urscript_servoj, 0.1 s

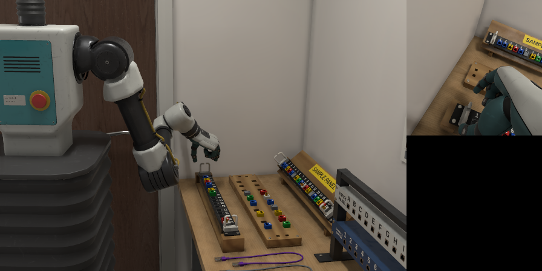R joints 2 19 103 -16 -82 89, 445 -420 109, 34 6 -94, 17 -99 0, 38, tips 15 10 124, 15 84 126, 6 44 74, -10 40 66, -21 39 60. Torso joints 444. Base. Camera -1207 -419 677, 96 0 -28, 1 -100 1
servoj([0.0363, 0.3338, 1.8005, -0.2752, -1.4351, 1.5564])
rq_move(153)
set_thumb([0.015, 0.010, 0.124])
set_index([0.015, 0.084, 0.126])
set_middle([0.006, 0.044, 0.074])
set_ring([-0.010, 0.040, 0.066])
set_little([-0.021, 0.039, 0.060])
set_torso([0.444])
set_base([0.000, 0.000, 0.0000])

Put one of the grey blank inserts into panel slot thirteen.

servoj([0.0324, 0.3376, 1.8074, -0.2713, -1.4403, 1.5569])
rq_move(152)
set_thumb([0.014, 0.010, 0.124])
set_ring([-0.009, 0.040, 0.066])
